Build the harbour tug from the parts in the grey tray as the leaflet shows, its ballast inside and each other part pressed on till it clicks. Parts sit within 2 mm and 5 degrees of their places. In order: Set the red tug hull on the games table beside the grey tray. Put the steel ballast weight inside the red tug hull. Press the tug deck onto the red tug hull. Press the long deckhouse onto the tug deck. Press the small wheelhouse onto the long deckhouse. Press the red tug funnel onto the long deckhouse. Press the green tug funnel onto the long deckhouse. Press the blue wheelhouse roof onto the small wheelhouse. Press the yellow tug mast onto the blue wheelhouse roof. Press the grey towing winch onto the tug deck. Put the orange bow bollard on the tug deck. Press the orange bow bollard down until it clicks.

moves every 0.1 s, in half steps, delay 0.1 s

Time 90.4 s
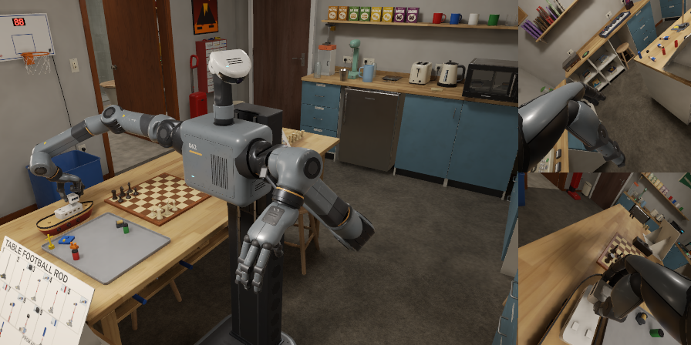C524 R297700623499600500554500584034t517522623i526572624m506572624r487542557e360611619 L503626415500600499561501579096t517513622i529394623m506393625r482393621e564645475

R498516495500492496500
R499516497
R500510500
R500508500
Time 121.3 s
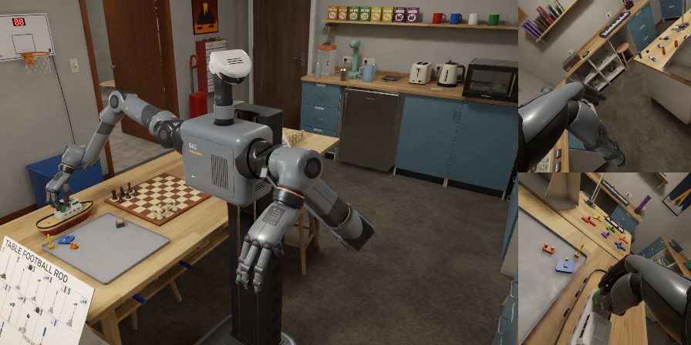C524 R292701609501600495445497416013t517533623i525563625m506561624r486543556e367596626 L503626414500600499561501579096t517513622i529394623m506393625r482393621e564645475

hold
R500506500t504534485i498479491m500485493
Rt505536483i498478490m500484492
R500508500
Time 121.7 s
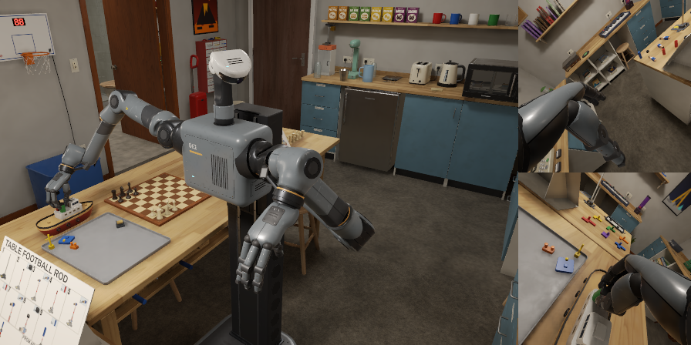C524 R292701609501600495445497416012t516533623i525562625m506562624r486543556e367596626 L503626414500600499561501579096t517513622i529394623m506393625r482393621e564645475

R500512500
R500514500
R500518500
R500522500
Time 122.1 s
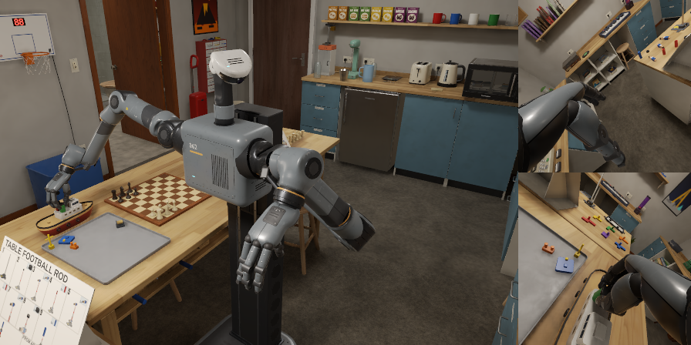C524 R292702609501600495445496416012t516533623i525562624m506561624r486543556e367597626 L503626414500600499561501579096t517513622i529394623m506393625r482393621e564645475

R500524500
R500528500
R500530500t506538481i498480492
hold
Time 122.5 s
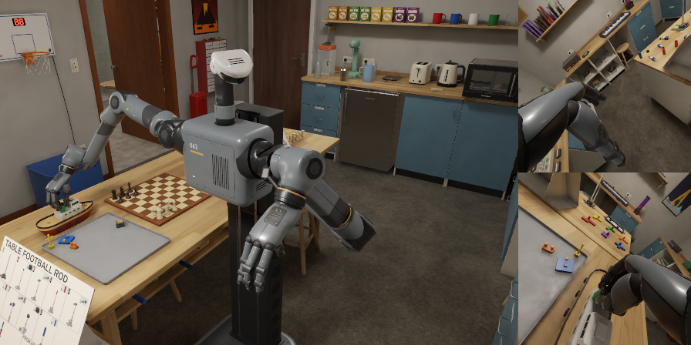C524 R292702609500600495445496416012t516533623i525562624m506561624r486543556e367597626 L504627414499600499561501579096t517513622i529394623m506393625r482393621e564645475

hold
R500522500
R500514500
R498506499
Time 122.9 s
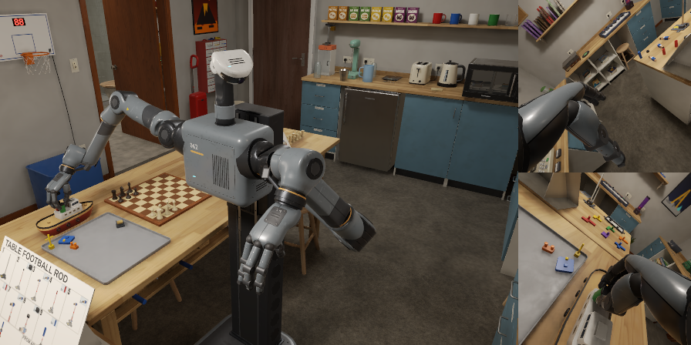C524 R293702609500600495445496416012t516534623i525562625m506562624r486543556e367597626 L503627414500600499561501579096t517513622i529394623m506393625r482393621e564645475

R498500499
R498496499
R500492500
hold
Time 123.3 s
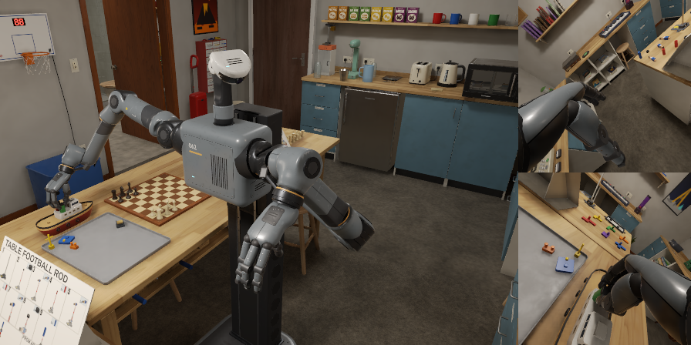C524 R292702609501600495445497416012t516534623i525562625m506562624r486543556e368596626 L503626415500600499561501579096t517513622i529394623m506393625r482393621e564645475

R500494500
hold
R501496503 L501500498
hold
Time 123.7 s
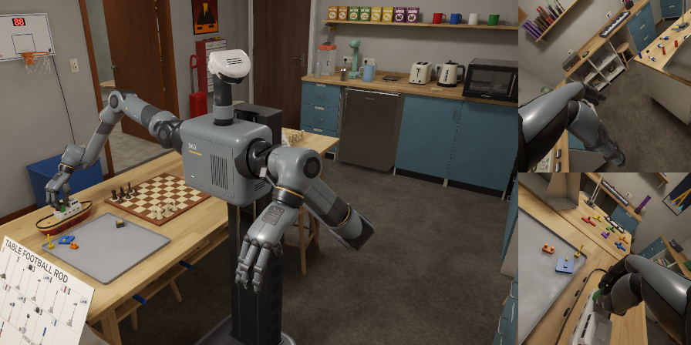C524 R292701609501600495445497416012t516534623i525562625m506562624r486543556e368596626 L503626414500600499561501579096t517513622i529394623m506393625r482393621e564644475

hold
hold
R500500500t503520493i499489497m500491496 L502502501
R500502500t501500500i500499500m500499500
Rt500499500i500501500m500501500
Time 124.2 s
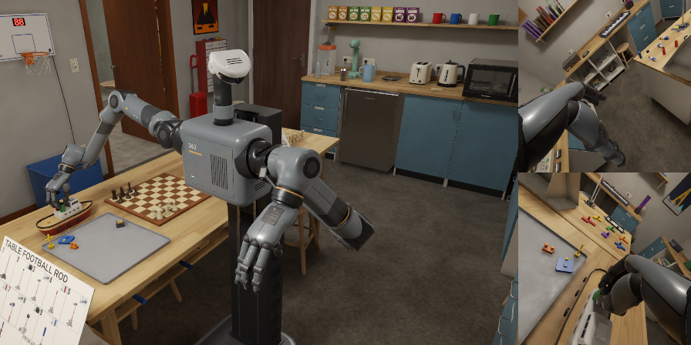C524 R292702609501600495445497416013t516533623i525563625m506562624r486543556e367596626 L503626414500600499561501579096t517513622i529394623m506393625r482393621e564645475

Rt500499500i500501500m500502500
R501500498t500499500i500502500m500502500
Rt500498500i500502500m500503500
Rt500492499i501506499m500507500r500499504
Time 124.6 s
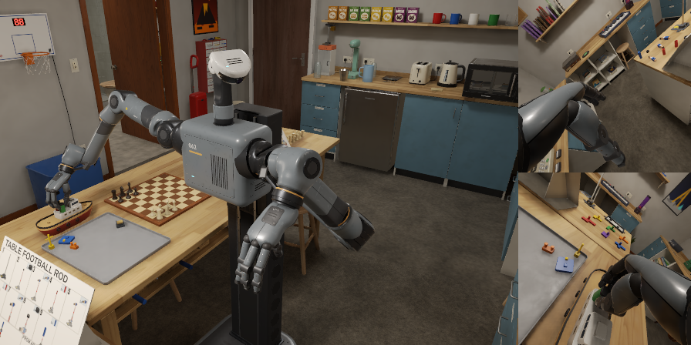C524 R292701609501600495445497416018t516530624i525565625m506565624r486543556e367596626 L503626414500600499561501579096t517513622i529394623m506393625r482393621e564645475

Ri500504499m500506500r500499505
Rt501496500i500502500m500502500r500499505
Rr500499506
R502498501r500499505
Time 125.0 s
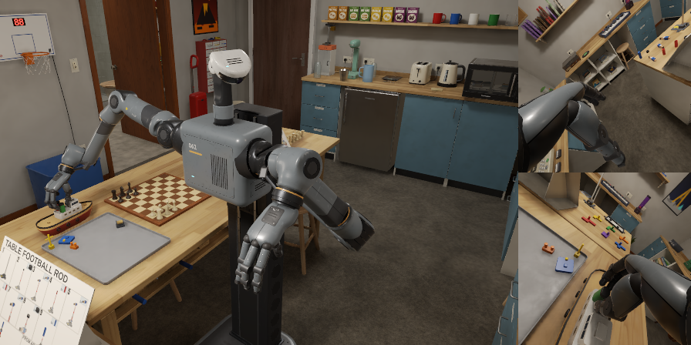C524 R292701609501600495445497416030t516524623i526570625m506570624r487541561e367596626 L503626414500600499561501579096t517513622i529394623m506393625r482393621e564645475

R502478501r500499504
R501456496500498500500t500498500i500503500m500502500
R509440482500492500500t500492500i501508500m500508500r500500501
R517434468502484501500t500487500i501513500m500513500 L503500499
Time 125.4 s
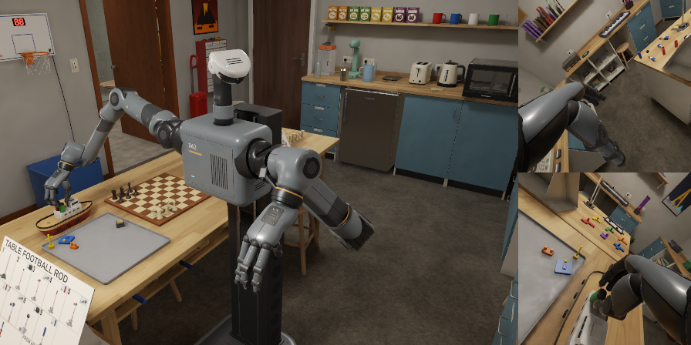C524 R293695609501600496446497416031t517523624i526571625m506571624r487540566e370590626 L502626415500600499561501579096t517513622i529394623m506393625r482393621e564645475

R524450451502474501500t500487500i501512500m500513500
R531474439502468501500
R533492433502466501500
R530502435502466501500
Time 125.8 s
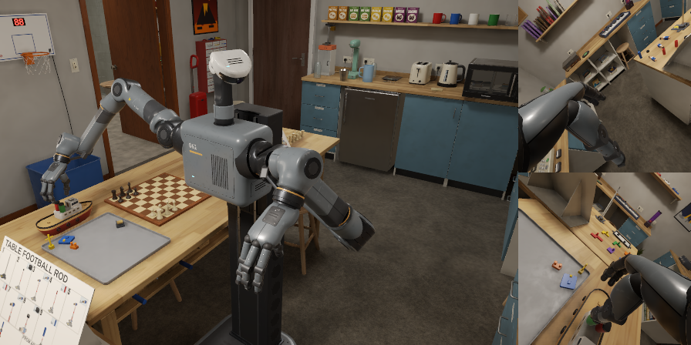C524 R298686597500600498464498407058t517510624i527584625m506584624r487540566e372584625 L503626414500600499561501579096t517513622i529394623m506393625r482393621e564645475

R532518435502466501500
R533538438502466501500
R526560450502474501500
R515574467501484498500
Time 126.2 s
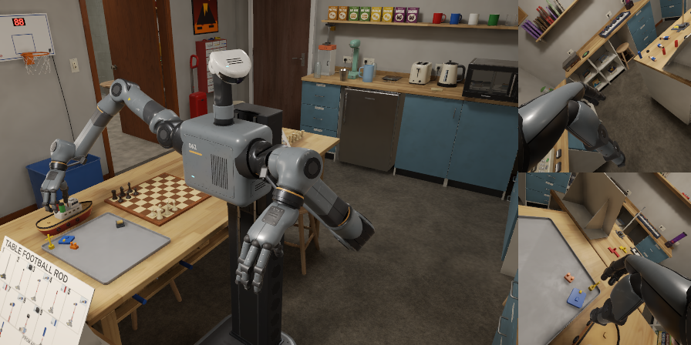C524 R305692583500600500489500401059t517509624i527584625m506585624r487540566e369590625 L503626414500600499561501579096t517513622i529394623m506393625r482393621e564645475

R507574481500490500500
R503564493
R503546499500498500500
R502530501
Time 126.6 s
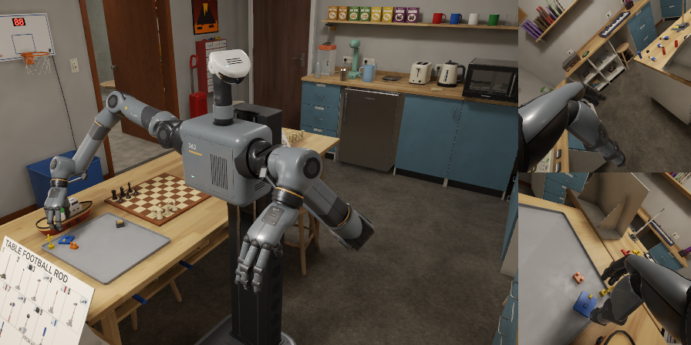C524 R307707580500600500496500400059t517509624i527584625m506585624r487540566e365600624 L503626414500600499561501579096t517513622i529394623m506393625r482393621e564645475

R500516500
hold
hold
hold
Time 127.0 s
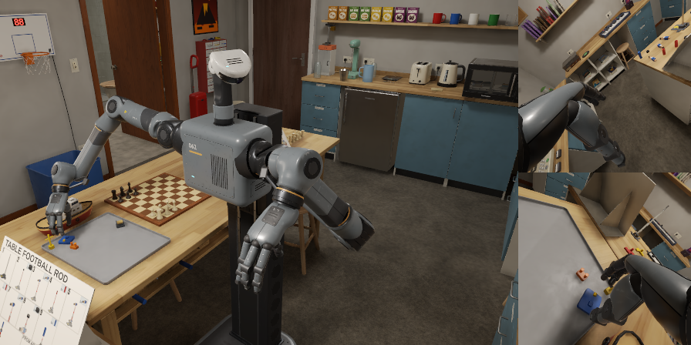C524 R307710580500600500496500400059t517509624i527584625m506585624r487540566e365602624 L503626414500600499561501579096t517513622i529394623m506393625r482393621e564645475

hold
R496510500500502500500
R494524500e492518493
R496530499500502500500
R496530499
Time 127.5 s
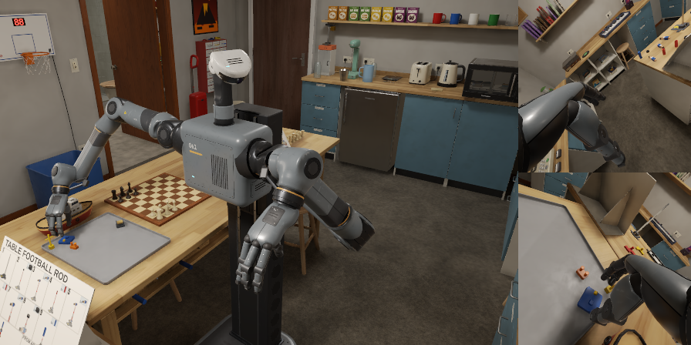C524 R306713580500600500495500400059t517509624i527584625m506585624r487540566e363605623 L503626414500600499561501579096t517513622i529394623m506393625r482393621e564645475

R499532502
R502530501
R502526501
R500520500t500504500i500498500m500497500
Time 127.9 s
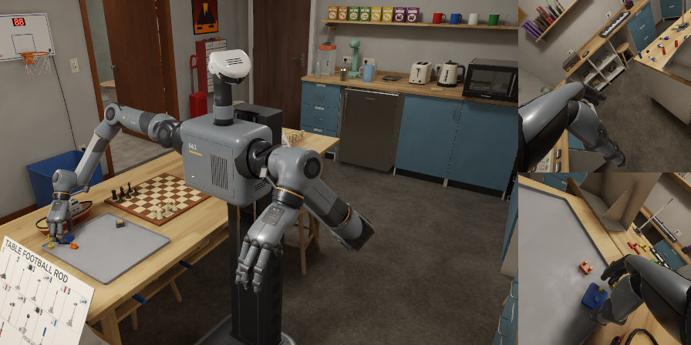C524 R306720580500600500495500400059t517509624i527584625m506585624r487540566e362610622 L503626414500600499561501579096t517513622i529394623m506393625r482393621e564645475

R500516500t500506500i500496500m500495500
R500514500m500495500
Rt500504500i500496500m500495500
R500502500t500504500i500495500m500495500
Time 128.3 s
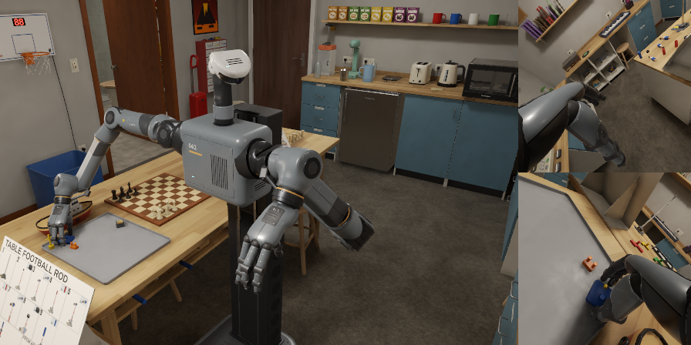C524 R306723580500600500495500400050t517514624i527581625m506580625r487540566e362613622 L503626414500600499561501579096t517513622i529394623m506393625r482393621e564645475

Ri500495500m500495500
Rt500499500i500495500m500500501
Ri499494500m500501500
Ri499494500
